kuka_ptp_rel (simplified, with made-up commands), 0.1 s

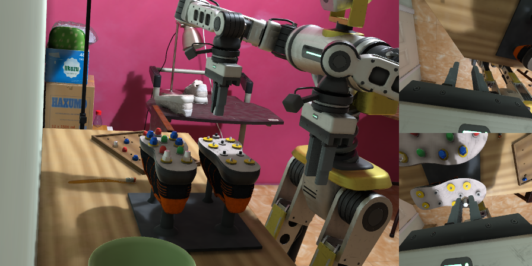R joints 102 26 -92 117 -79 88 -89, 340 -49 1055, 0 0 -100, -2 -100 0, 16. L joints 46 83 -34 123 -88 102 30, 330 359 1047, 0 0 -100, -14 -99 0, 30. Torso joints 460. Base. Camera 892 1043 1350, -41 -87 -28, -91 39 12

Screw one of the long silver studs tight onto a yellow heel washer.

R: PTP_REL {A1 -0.47, A2 -4.64, A3 -0.15, A4 -4.33, A5 -0.25, A6 -0.30, A7 -7.90}
R: GRIP(11.4)
L: PTP_REL {A1 -0.05, A2 -0.02, A3 -0.04, A4 0.05, A5 -0.07, A6 -0.06, A7 0.05}
